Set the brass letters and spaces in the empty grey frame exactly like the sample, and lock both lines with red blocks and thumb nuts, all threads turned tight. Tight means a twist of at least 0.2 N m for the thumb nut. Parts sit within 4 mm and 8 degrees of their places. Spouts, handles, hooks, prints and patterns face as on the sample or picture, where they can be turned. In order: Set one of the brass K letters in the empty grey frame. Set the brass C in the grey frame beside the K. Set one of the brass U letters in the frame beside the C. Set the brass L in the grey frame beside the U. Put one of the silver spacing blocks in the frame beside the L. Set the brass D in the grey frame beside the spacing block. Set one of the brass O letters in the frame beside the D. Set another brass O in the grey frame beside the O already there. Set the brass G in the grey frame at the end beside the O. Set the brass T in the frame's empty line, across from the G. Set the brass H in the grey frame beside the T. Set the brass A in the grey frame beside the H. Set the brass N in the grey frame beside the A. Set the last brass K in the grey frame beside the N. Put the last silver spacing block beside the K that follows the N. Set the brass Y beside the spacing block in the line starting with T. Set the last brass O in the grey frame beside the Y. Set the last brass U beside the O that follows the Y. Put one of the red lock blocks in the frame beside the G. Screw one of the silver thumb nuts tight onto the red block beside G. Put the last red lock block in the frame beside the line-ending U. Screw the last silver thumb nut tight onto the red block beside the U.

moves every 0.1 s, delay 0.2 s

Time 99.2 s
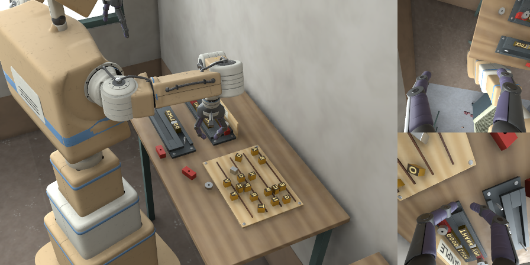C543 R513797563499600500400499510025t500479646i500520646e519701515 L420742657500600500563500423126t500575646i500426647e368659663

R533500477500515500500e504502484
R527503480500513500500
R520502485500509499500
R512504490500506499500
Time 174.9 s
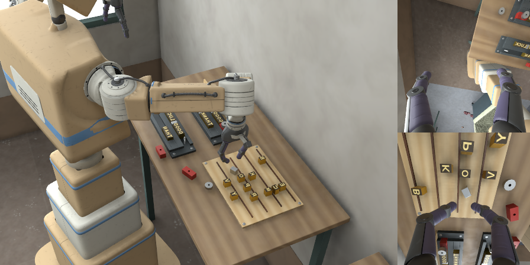C543 R532797536499600500410499457028t500478646i500522647e522697491 L420742656500600500563500423126t500575646i500426647e368658663

R518502485
R511503490
R504502495
hold
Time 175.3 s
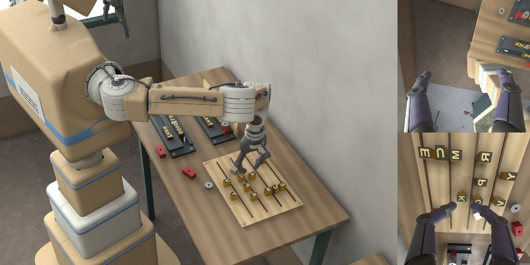C543 R543799528499600500410499457028t500478646i500522647e522698488 L420742656500600500563500423126t500575646i500426647e368658663

R499499500
hold
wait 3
R498498501
hold
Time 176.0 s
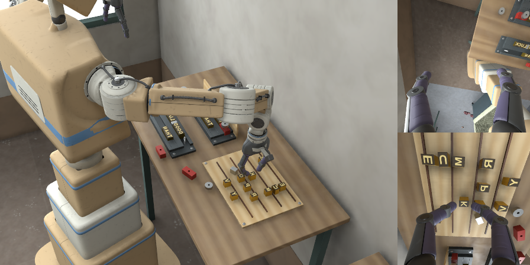C543 R544800527500600500410500457028t500478646i500522647e522698488 L420742656500600500563500423126t500575646i500426647e368658663

hold
hold
R500501501t500502499i500496499
R502503501500499500500t500506498i500491497
R501504501t500502500i500496499
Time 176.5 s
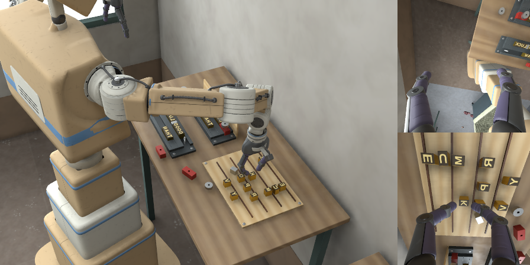C543 R544800528500600500410500457028t500478646i500522647e522698489 L420742656500600500563500423126t500575646i500426647e368658663

R500504500t500499501i500502501
R500503500
R501503500i500505502
R502503501i500505502
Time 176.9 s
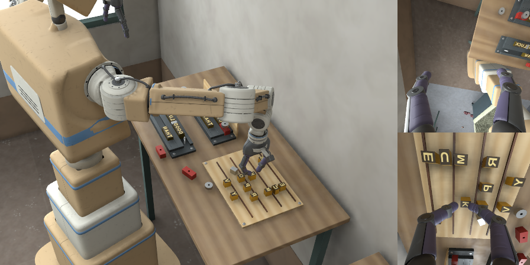C543 R544801528499600500410500456020t500480646i500516645e522699490 L420742656500600500563500423126t500575646i500426647e368658663

R504503501i500505503
R504504502i500505503
R505504502
R504504501
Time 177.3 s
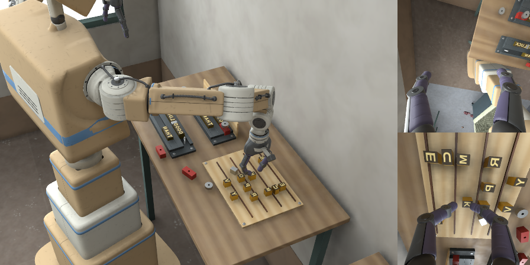C543 R546801529499600500410499456026t500479646i500522646e522700492 L420742656500600500563500423126t500575646i500426647e368658663

R502504500i500499502
R500503499i500497502
R498502499i500496502e500497500
R497502498i500495502e500499498
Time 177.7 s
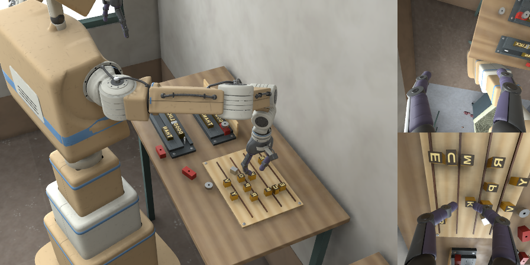C543 R547801530498600499410498456030t500479646i500526647e522700493 L420742657500600500563500423126t500575646i500426647e368658663

R496502498i500495501e499501496
Ri500495501
R498503499i500497500
hold
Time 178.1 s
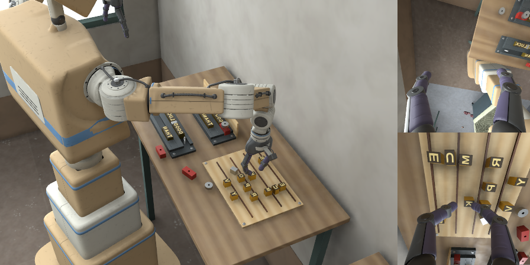C543 R546801529499600499410499456025t500479646i500521648e522699492 L420742657500600500563500423126t500575646i500426647e368658663

Ri500498500
R500502499
R500499499
R499497499
R494496498i500499500
